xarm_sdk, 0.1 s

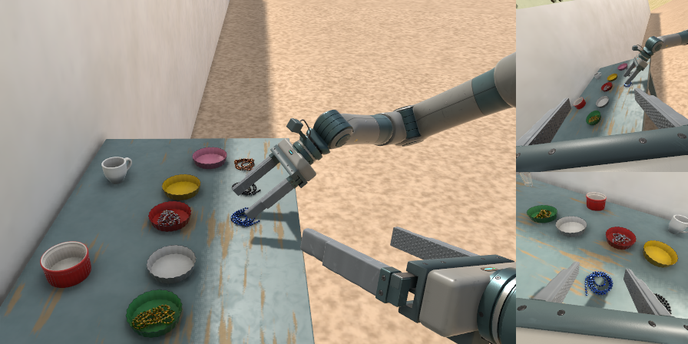R 707 -232 871, 78 27 -57, 32 -95 0, 90. L 558 231 1136, 52 -81 -27, -84 -43 -32, 128. Camera 671 633 1472, 1 -86 -52, -100 0 -1
right.set_servo_cartesian([707.2, -231.7, 871.1, -179.6, -55.4, 18.6])
right.set_gripper_position(596)
left.set_servo_cartesian([558.3, 230.8, 1136.0, -129.9, -65.0, -110.5])
left.set_gripper_position(850)

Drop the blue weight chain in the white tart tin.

right.set_servo_cartesian([707.1, -231.5, 868.7, -179.5, -55.3, 18.6])
left.set_servo_cartesian([558.1, 230.8, 1136.2, -129.7, -64.9, -110.6])
